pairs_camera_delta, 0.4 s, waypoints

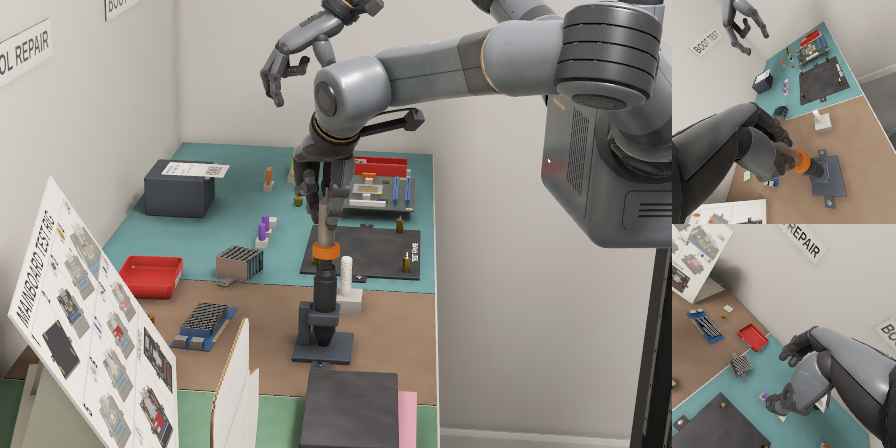R -54 -203 1771, -2 94 34, -99 3 -13, 57, tips 17 10 124, 27 83 125, 6 84 124, -13 40 67. L -10 -12 1495, -3 94 34, 34 33 -88, 12, tips 16 -33 123, 25 -61 125, 6 -61 124, -13 -42 57. Base. Camera 696, 3 -94 -34

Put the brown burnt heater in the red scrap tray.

R: position x=+0 y=+0 z=+0 grip=-1 thumb thumb_x=+0 thumb_y=+0 thumb_z=+0 index index_x=+0 index_y=+0 index_z=+0 middle middle_x=+0 middle_y=+1 middle_z=+0 ring ring_x=+0 ring_y=+0 ring_z=+0 | L: position x=+0 y=-7 z=-2 rotation rx=+0.0 ry=+0.1 rz=+0.0 grip=-11 thumb thumb_x=+5 thumb_y=-33 thumb_z=-16 index index_x=-2 index_y=+20 index_z=-8 middle middle_x=+0 middle_y=+17 middle_z=-9 ring ring_x=+0 ring_y=-1 ring_z=-1 | base forward=+0 left=+0 turn_left=+0.0
